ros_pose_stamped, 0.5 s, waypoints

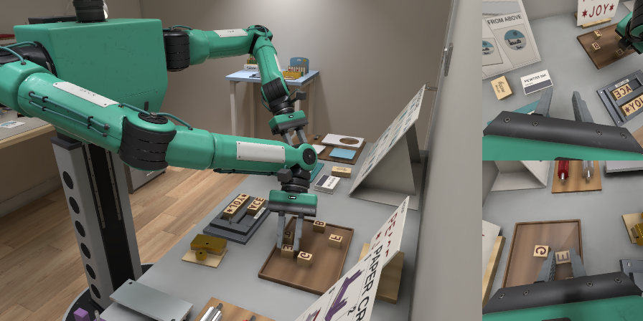R 653 50 35, 26 -59 -76, -92 -40 0, 27. L 491 362 124, 60 -22 -77, -35 -94 0, 38. Base. Camera 1024 -542 562, -59 69 -41, 77 64 -3
right_pose: {position: {x: 0.6528, y: 0.0501, z: 0.0349}, orientation: {x: 0.785, y: -0.515, z: 0.289, w: 0.187}}
right_gripper: {position: 0.0267}
left_pose: {position: {x: 0.4909, y: 0.3621, z: 0.1239}, orientation: {x: 0.925, y: -0.167, z: 0.334, w: 0.060}}
left_gripper: {position: 0.0379}
base: {forward: 0.0000, left: 0.0000, turn_left: 0.000}

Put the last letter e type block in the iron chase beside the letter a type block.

right_pose: {position: {x: 0.6440, y: 0.0533, z: 0.0737}, orientation: {x: 0.822, y: -0.455, z: 0.297, w: 0.167}}
right_gripper: {position: 0.0000}
left_pose: {position: {x: 0.4909, y: 0.3625, z: 0.1238}, orientation: {x: 0.925, y: -0.167, z: 0.334, w: 0.060}}
base: {forward: -0.0002, left: 0.0008, turn_left: 0.000}
